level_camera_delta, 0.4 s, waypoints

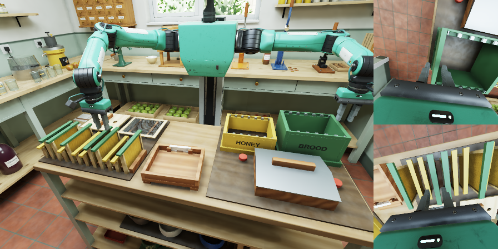R -368 403 661, 0 100 0, -96 0 28, 30. L 632 401 663, 0 100 0, -96 0 27, 30. Camera 587, -2 52 85, 100 4 0

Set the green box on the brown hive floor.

R500500500500500500500 L495551501
